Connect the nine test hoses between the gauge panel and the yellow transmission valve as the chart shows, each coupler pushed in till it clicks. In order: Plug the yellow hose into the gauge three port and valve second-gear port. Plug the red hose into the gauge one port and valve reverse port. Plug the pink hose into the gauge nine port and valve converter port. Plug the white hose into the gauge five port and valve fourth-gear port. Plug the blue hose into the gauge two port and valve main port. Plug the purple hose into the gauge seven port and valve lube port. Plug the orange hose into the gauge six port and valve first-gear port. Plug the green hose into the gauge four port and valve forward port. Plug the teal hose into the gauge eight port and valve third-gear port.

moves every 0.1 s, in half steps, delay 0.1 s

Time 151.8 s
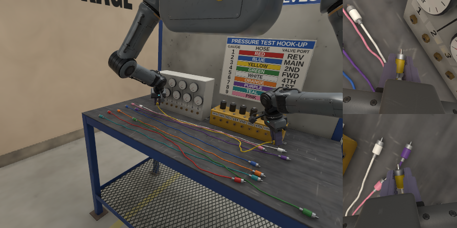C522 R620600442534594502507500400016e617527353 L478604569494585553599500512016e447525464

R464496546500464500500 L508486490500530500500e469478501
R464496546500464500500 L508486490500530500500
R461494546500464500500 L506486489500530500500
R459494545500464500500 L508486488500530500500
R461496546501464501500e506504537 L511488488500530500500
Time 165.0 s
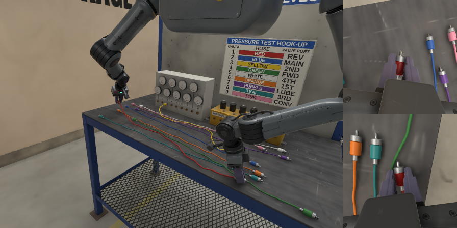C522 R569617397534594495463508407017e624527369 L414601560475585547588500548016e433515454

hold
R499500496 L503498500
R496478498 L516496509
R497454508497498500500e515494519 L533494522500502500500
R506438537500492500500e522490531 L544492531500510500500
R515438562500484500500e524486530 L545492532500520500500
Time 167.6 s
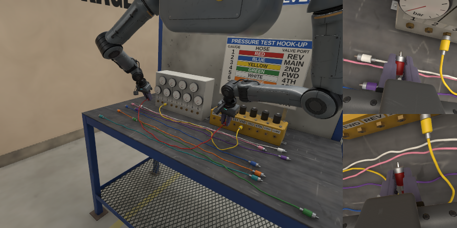C522 R573599486511593535577514438016e612533387 L466599577532585543580500440016e429508479

R508538557 L533538519500502500500
R512534535 L520530514
R508520515 L510516508
R503506503
hold
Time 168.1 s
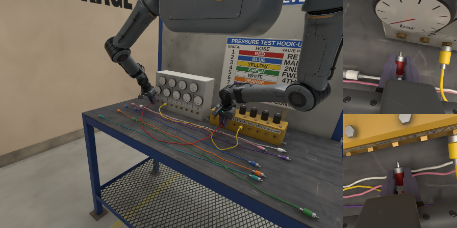C522 R575607498511593535578514439016e606532400 L472607581533585542579500438016e436512486

hold
R508498506 L504498510
R515496511 L506498519
R518494514 L509498522
R515496514 L509498519
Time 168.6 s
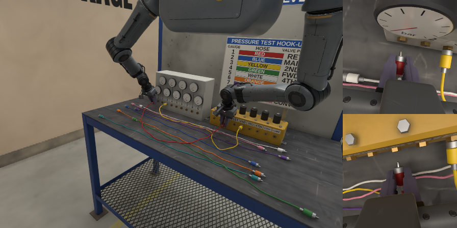C522 R577607499511593535578514439016e606532400 L473607583533585542579500439016e437513488

R513498515 L511498515
R512500516 L512498516
R512500513 L512500516
R513498515 L513496518500500500500
R519498521 L517496522
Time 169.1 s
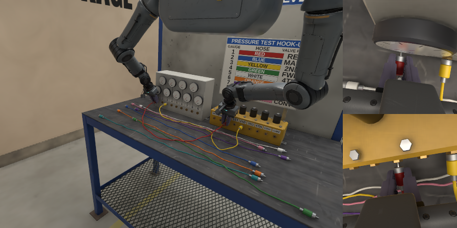C522 R580607502510593534578514439016e606531403 L475607586533585541579500438016e440513492

R520498525 L520498528
R521500527 L521498529
R523498528 L521496529
hold
R517496519
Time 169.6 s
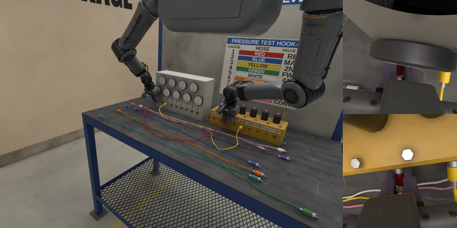C522 R581607504509594533578513439016e605531405 L477607588532586540579500438016e442513495

R511496512 L509494513
R504496504 L503494506
R501496499 L499494499
R497496494 L496494496
R497496494 L496494496
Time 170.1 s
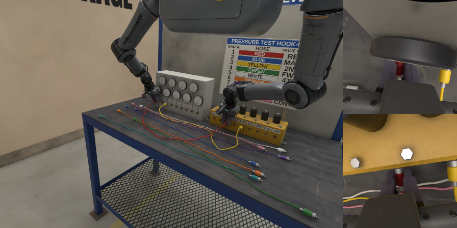C522 R581607504510593534578514439016e605531403 L477607588532585541579500439016e442513494

hold
hold
R496496493500500500512 L496494496501500499512
hold
L495494494
hold
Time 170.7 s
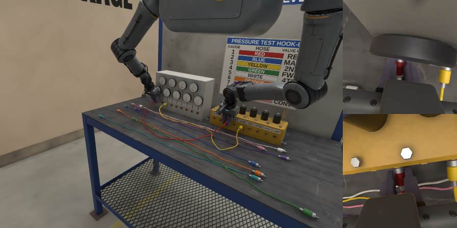C522 R581607503510593535578514439026e606531403 L477607588532585542579500439023e441513493

hold
hold
R500488494 L497492497
R498468483 L488474492
R502460472500508500500 L479464492500494500500
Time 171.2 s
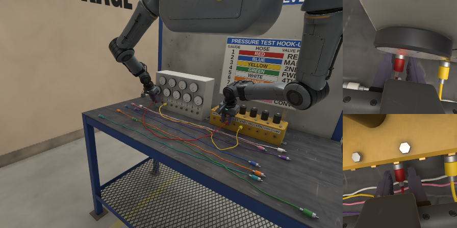C522 R580604501510593535578514439028e606531402 L475605587533585542579500439028e440513492

R512464462499520499500 L473468494500484500500
R516476461497530500500 L473476497500476500500
R519486467497534500500 L476484500500472500500
R517492471497536500500 L476490503500470500500e495504480
R518496473496536498500 L476492506500468500500
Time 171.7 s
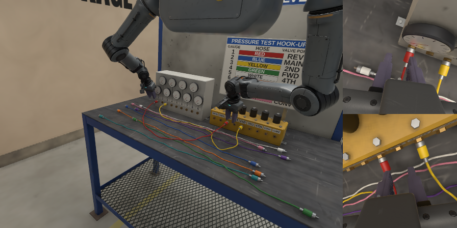C522 R584597492518594530561513422028e607533393 L468597586524585547589500455028e435511485

R518498473496534498500 L474494504500468500500
R520498474497536500500 L474496504500468500500
R521500473497536500503 L474498504500470500503
R521500473497536500500 L473498506500470500500
R521502473497536500500 L473498506500468500500
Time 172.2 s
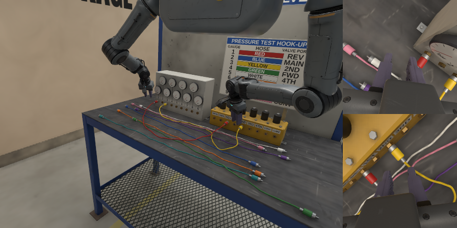C522 R589596484527594519531510406028e607533390 L461596587509585552599500484028e436514480

R521502473494536500500 L474500507500468500500
R520502471494536500500 L474500507500470500504
R520504474497536500500 L473502506500470500500
R520506471497534500500 L473504506501468501500
R520504471497534500500 L474504504501468501500
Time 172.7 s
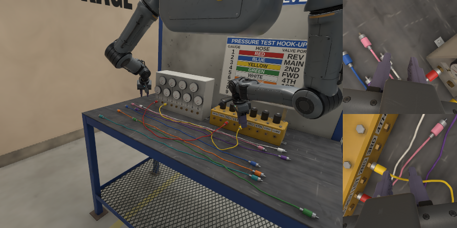C522 R595597477531595506497507400031e607534389 L453596589493585552599500514032e439518479

R520502474496536498500 L474504504500468500500
R518504475496536498500 L473504506500470500500
R518504475497536500500 L474504507500470500500
R518504473497536500500 L474504504499468501500
R518504473497536500500 L474506504499468501500
